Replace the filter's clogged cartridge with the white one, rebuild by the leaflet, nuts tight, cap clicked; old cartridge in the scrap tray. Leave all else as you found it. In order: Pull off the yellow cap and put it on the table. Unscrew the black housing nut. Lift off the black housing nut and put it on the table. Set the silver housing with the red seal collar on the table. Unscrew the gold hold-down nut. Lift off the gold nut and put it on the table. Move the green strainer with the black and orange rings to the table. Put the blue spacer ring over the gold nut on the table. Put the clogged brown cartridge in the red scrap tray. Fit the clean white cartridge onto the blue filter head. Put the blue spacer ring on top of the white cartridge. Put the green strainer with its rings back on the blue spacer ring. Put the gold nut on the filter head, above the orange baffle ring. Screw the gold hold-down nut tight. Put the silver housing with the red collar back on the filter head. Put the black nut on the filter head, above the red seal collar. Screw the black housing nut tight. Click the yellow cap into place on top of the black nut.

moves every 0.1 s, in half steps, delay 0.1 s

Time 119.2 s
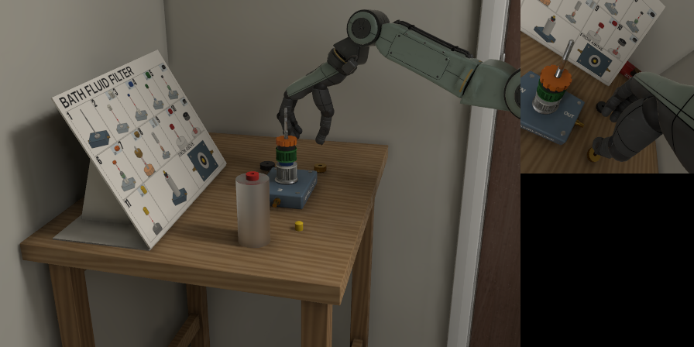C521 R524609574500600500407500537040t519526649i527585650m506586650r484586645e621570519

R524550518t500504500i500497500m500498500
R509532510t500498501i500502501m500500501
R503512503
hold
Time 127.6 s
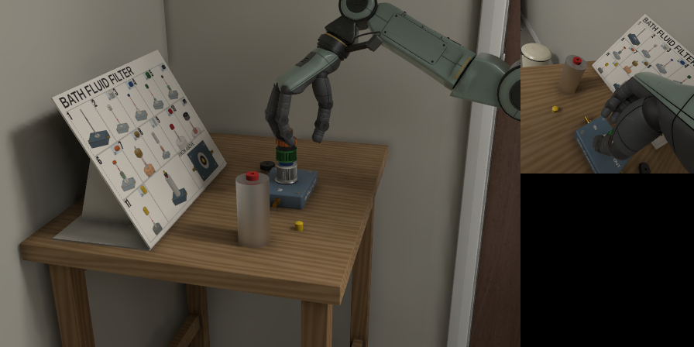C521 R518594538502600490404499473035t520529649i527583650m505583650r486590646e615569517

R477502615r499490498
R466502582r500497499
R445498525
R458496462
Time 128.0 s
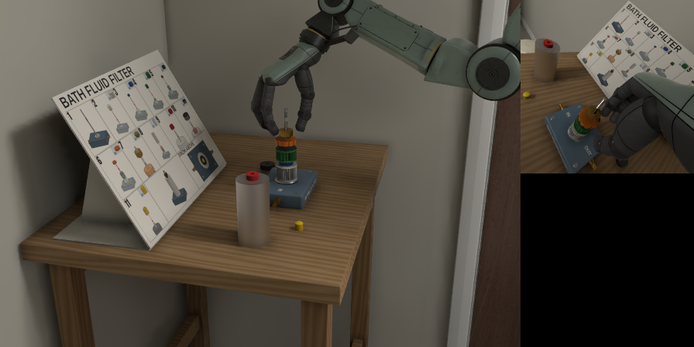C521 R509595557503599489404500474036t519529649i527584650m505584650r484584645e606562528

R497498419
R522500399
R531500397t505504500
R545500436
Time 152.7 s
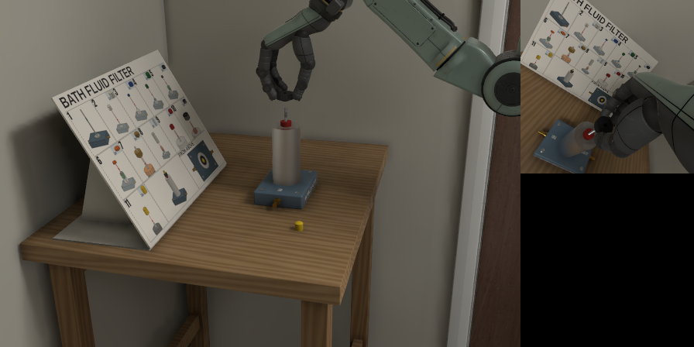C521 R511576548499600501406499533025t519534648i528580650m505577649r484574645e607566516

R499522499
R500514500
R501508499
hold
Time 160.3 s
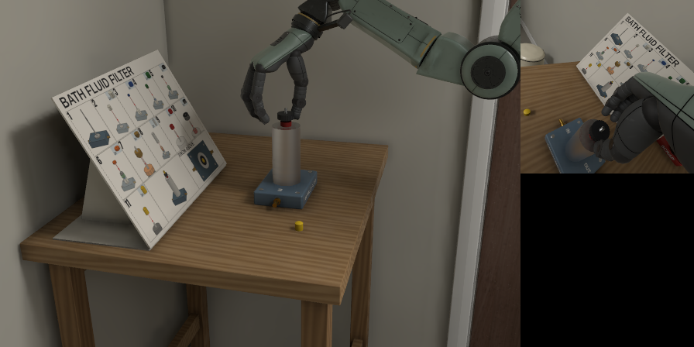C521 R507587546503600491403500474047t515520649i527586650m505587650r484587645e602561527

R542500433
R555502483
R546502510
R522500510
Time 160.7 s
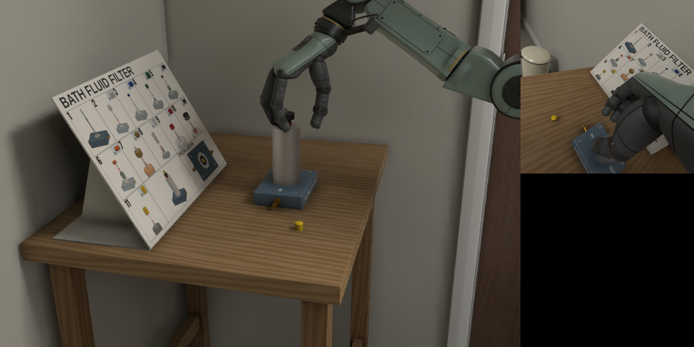C521 R518587535502600491403500474042t520526648i527586650m505587650r484587645e612568518

hold
hold
R495500507
R486500545
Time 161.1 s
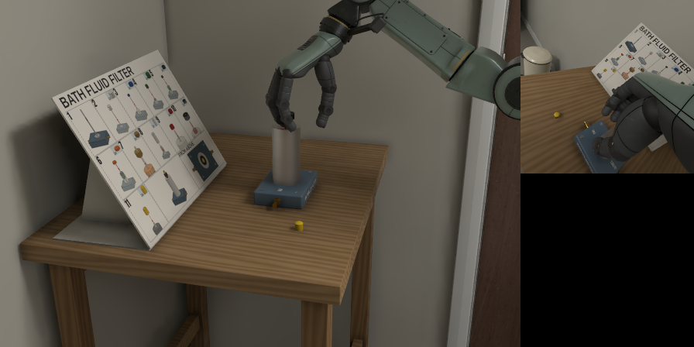C521 R519587535502600490403500474042t520526648i527586650m505587650r484588645e614568518

R476500584
R474500609r498495499
R476502608r499491499
R460502563m500492498r500498500
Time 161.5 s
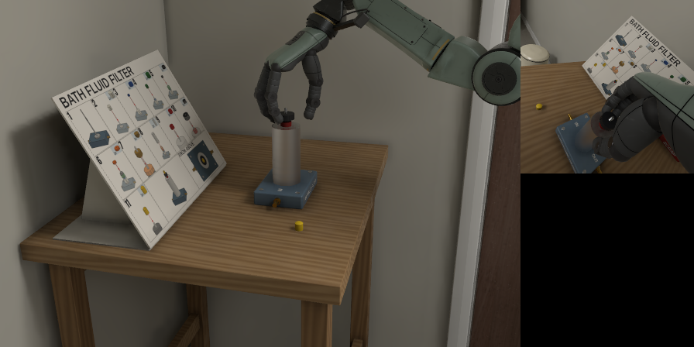C521 R513587551503599490404500473047t520526648i529594651m505590650r484588645e607564526

R445498504i499492499m500498500
R469496444i500498500m501500500
R506500408i499500500m500501500
R530500395i500501500
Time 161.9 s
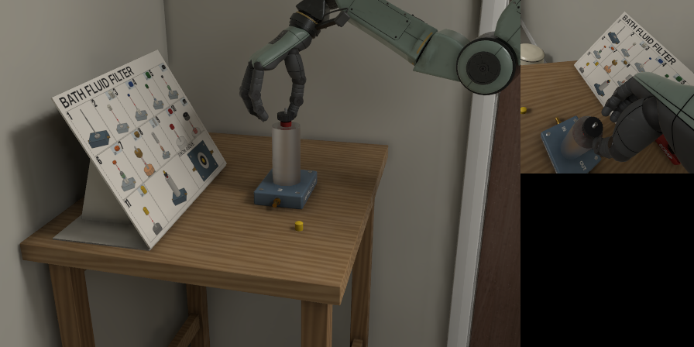C521 R506587550503599490403500474044t516523648i527586650m506586650r484587645e601560529

R535500401
R548500449
R554502503
R524502554
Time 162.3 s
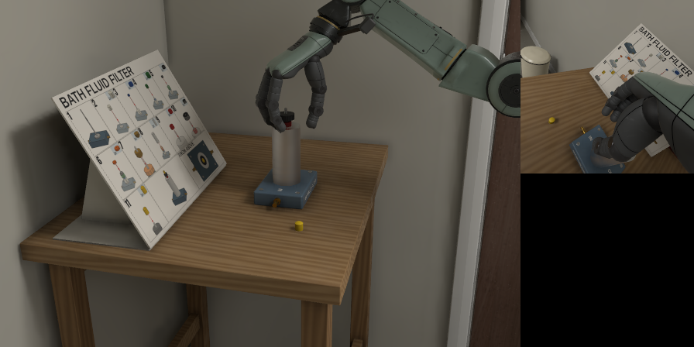C521 R516586534502600491403500474042t520526648i527587650m505587650r484587645e610567518

R487500587
R473500610
R474502609r499491498
R460500563m500492499r500498500
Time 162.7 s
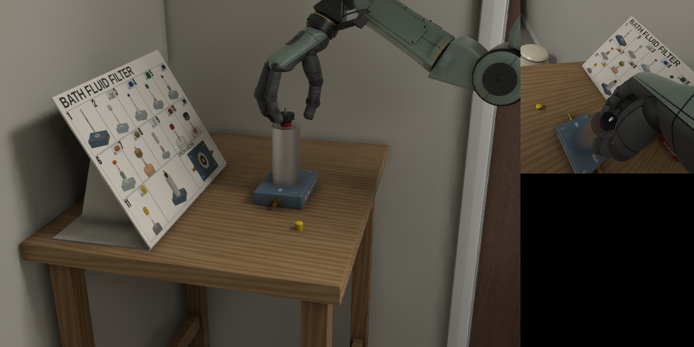C521 R513587551503599490404500473047t520526648i529594650m505590650r484588646e607564525

R445498504i499492499m500498500
R469498447i500498500r500501500
R506500411
R528500397
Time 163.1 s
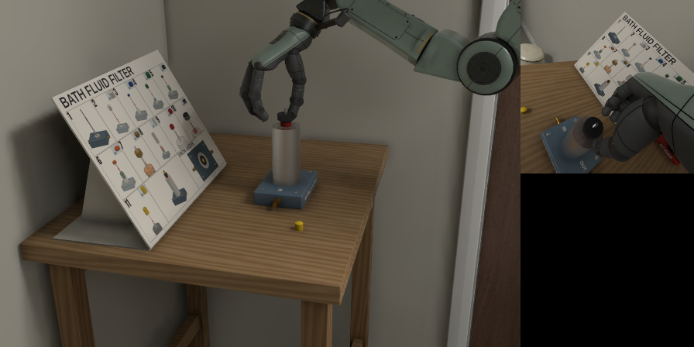C521 R506587550503599490403500474044t516523648i527586650m505586650r484587645e601560528

R535500401
R548500449
R554500503
R522502555
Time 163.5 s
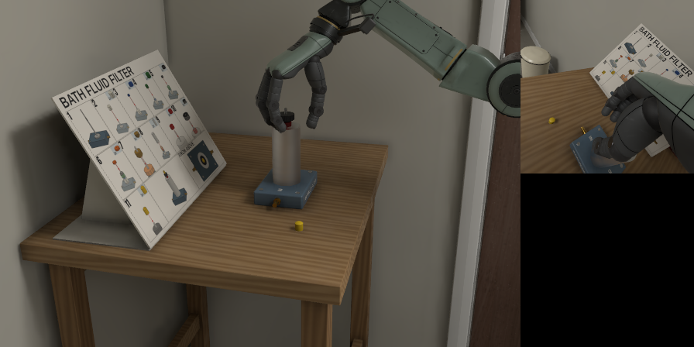C521 R516586534502600491403500474041t520526648i527586650m505586650r484587645e610567518

R485502588
R473500610
R475502611r499491499
R459500569i499499500r500497500
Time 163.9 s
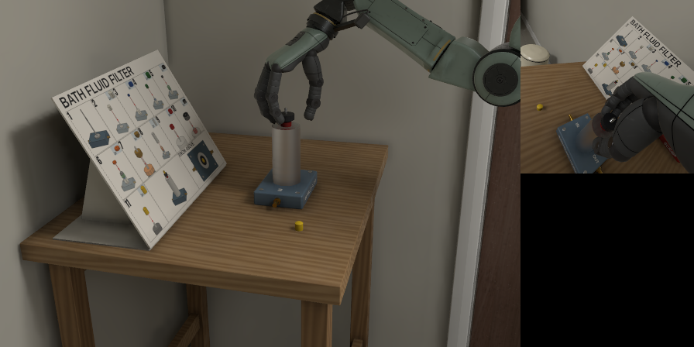C521 R513587550503599490404500472047t520526648i529593651m505590651r484588645e607564525

R447498513i498492499r500499500
R479496465r500501500
R521498446504502502500i500498500m500498500r500499500
R526500460512500505500i501500500m500499500r500498500
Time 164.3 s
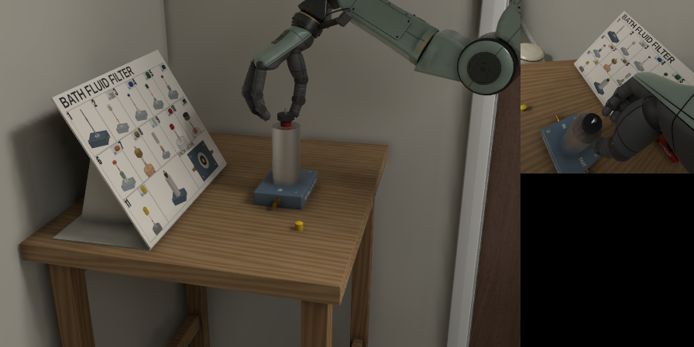C521 R508587552503599490403500474041t520526648i527586650m505586650r484587645e601560529

R512498486518500505500t500508499i500496499m500498499r500494500
R500500500513504502500t500501500i500499500m500499500r500499500
R497502503504506502500t500502500i500496500m500496500r500497500
R497502500500506500500t500502501r500495500
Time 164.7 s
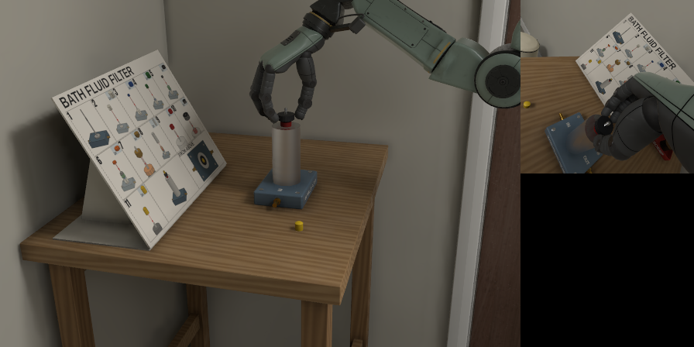C521 R510586549500600500403500476035t520529648i527584650m505584649r484583645e607564523

R499500499500508500500i500496500m500495500r500495500
R500498500500508500500t500504500i500496500m500495500r500495500
R501500501500508500500t500500499i500496500m500495500r500495500
R500500500500508500500t500499500i500501500m500495500
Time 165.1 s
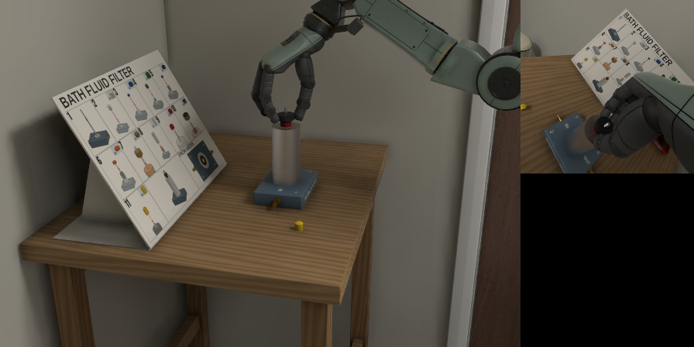C521 R510586548500600500402500482029t520531649i527580650m505578650r484577645e607565522

R500500500500510500500m500495500r500495500
R501500501500524500500t500504500i500497500m500499500r500498500
R503500500500540500500t501515496i500491498m500498498
R503500500500554500500t502522494i500487497m500496498
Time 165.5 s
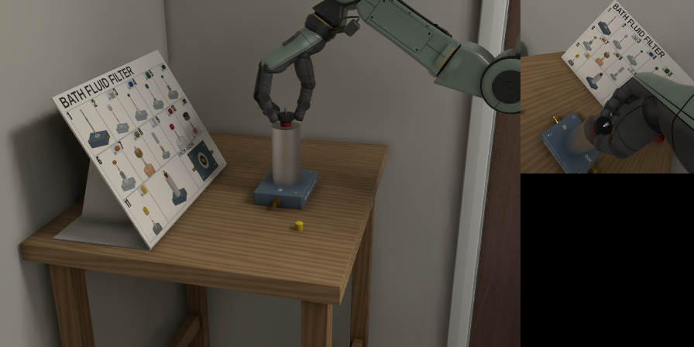C521 R510587549500600500400500497027t519531649i527580650m505575650r484572645e609566520

R500500500501564499500t504523493i499485495m500494497
R500500500501568499500
R500498500501568501500t507522494
R501498501501568501500t509525492i498484495m501493497
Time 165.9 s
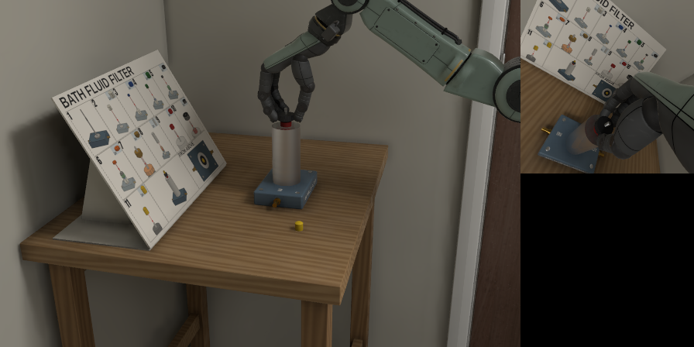C521 R510587548500600499410500544024t515534648i528578650m505575649r484572645e611568514

R501498501501570499500t511529491i498483495m501491497
R499498499500570497500t512532489i499480494
R497498497500568500500i499480493m500496498
R496500496500568500500t514531489
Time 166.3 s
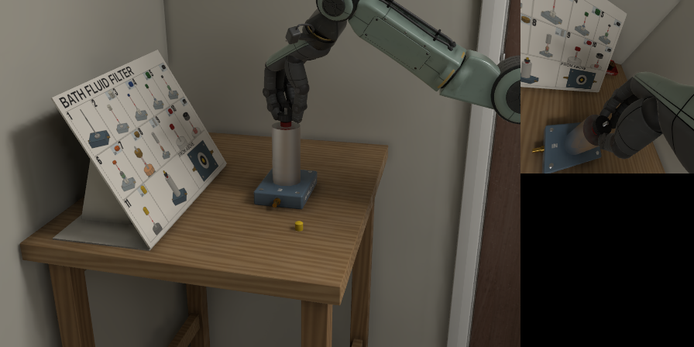C521 R511587549500600500445500583020t512536647i529578650m505571648r484572645e608567510

R493498495500568497500t516530489i498480493
R490498495500558497500
R489498497500546500500t519527490i498479493m500499501
R489496497500526500500
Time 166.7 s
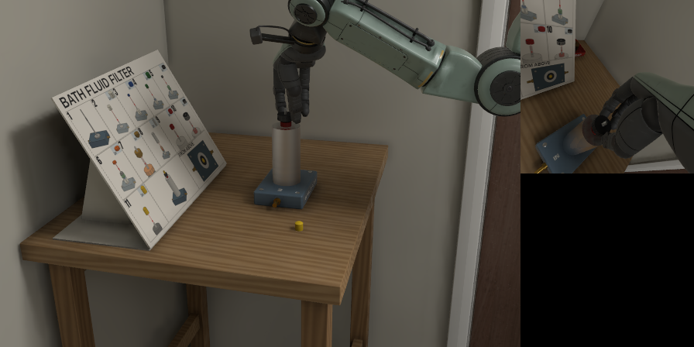C521 R512587549500600500489500599014t508540646i529577650m505569646r484572645e599563507

Rt514525491i498482494m500498500
hold
hold
Rt508512497i500491498
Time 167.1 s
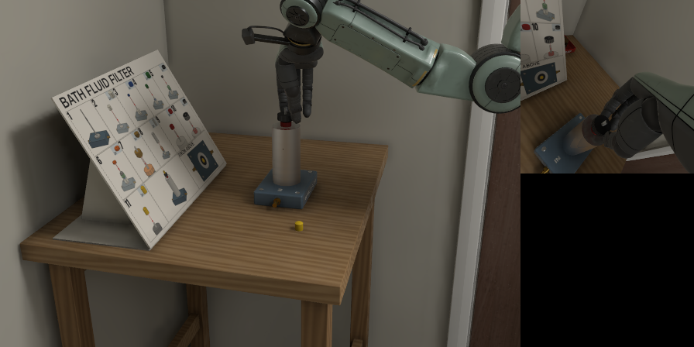C521 R512587549500600501497499600011t507542645i527577650m505567647r484572645e596562507

R487494498499500501500t502500500i501500500m500501500
Rt502499500r500501500
Rt503499500i500500499m500502500
R492496500t503500500i500500499r500502500
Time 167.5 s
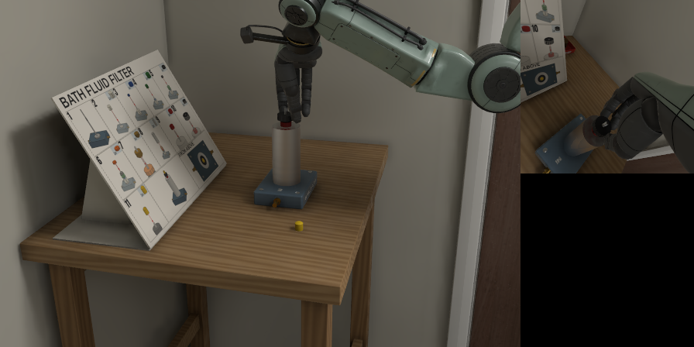C521 R511587549499600501497499600015t505539645i528579650m505568647r484573645e596561507

Rt504500501i500501500m500501500r500502500
Rt505496501i500505500m500505500r500506500
Rt511490502i500509500m500515501r500511500
R496496498t515486502i500510500m501520501r500512500
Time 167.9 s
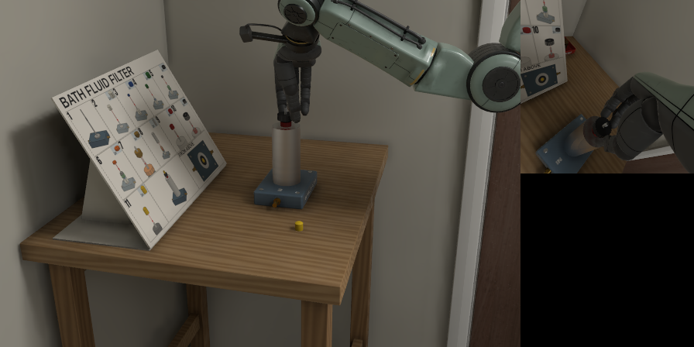C521 R511586549499600501497499600024t507534646i527582650m505573648r484578645e595561507

R499488499t515488502i500505500m500514502
R500480500499500499500t507494501m500504501
R500474500t500500501i500498501
R500474500t497503500i500498500m500498500
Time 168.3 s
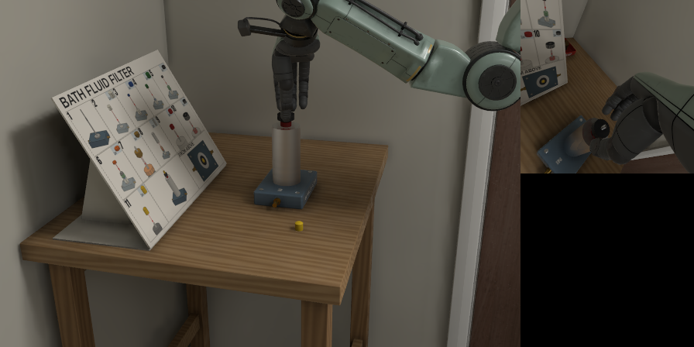C521 R510583548500600500497500600048t522522648i527589650m505589649r484588645e594560507

R500486500
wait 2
Ri500501501
Rt500495501i499508502m500492496r500498499
Rt499482502i496520502m501479482r501481489
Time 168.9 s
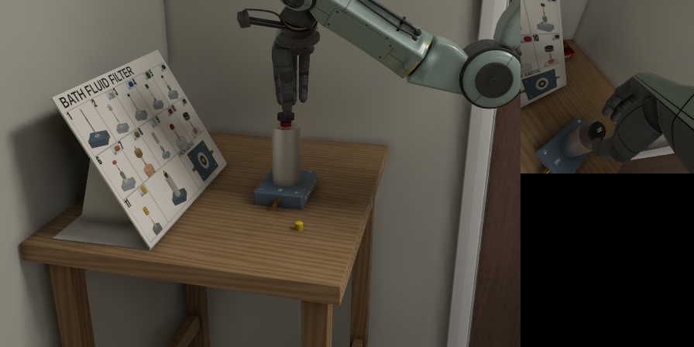C521 R510580549500600500497500600044t520524648i527588650m505588649r484588645e593560507

Rt500470501i494530499m502468460r502465469
Rt500470498i494527497m502474454r502466448
Rt501481497i496516497m502489463r502483449
Ri498506498m501497485r501497471
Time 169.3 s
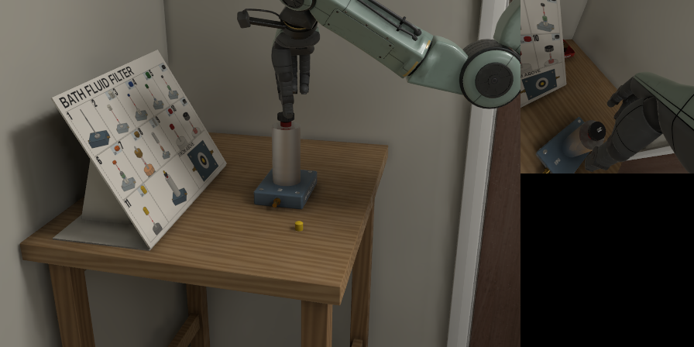C521 R510580548500600500497500600072t519496650i522619650m507554609r486552611e593560507

Rt500497499m500500493r501500490
Rm500500497r500500497
R500496497t500502501i500497501
R499488490500498500500t500505501i500494500
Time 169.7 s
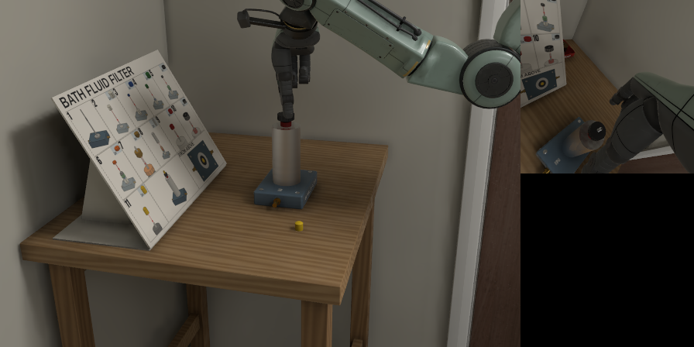C521 R510580548500600500497500600080t520487648i520622649m508552591r487548581e593560507

R498484480t500508501i500492500m500500499
R492488464500496500500t500511501i500491500
R484498450500494500500t500509500i500491500
R476510438500492500500t500506499i500490500
